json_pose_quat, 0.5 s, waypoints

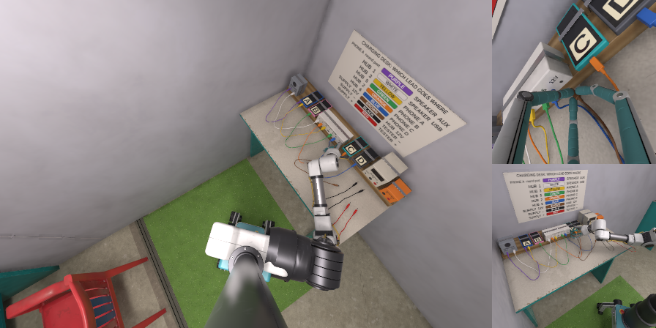R 670 -386 56, 70 -30 -65, -60 25 -76, 6, tips 0 -7 199, 10 4 199, -10 4 200. Base. Camera 30 5 1142, 35 9 -93, 24 -97 0
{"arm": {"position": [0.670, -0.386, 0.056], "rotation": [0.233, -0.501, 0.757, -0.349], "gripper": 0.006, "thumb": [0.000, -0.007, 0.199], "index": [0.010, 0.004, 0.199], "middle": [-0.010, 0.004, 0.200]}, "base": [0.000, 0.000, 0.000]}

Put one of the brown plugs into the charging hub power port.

{"arm": {"position": [0.691, -0.405, 0.128], "rotation": [0.215, -0.621, 0.711, -0.251], "gripper": 0.000, "thumb": [0.000, -0.006, 0.199], "index": [0.005, 0.003, 0.198], "middle": [-0.006, 0.003, 0.198]}}
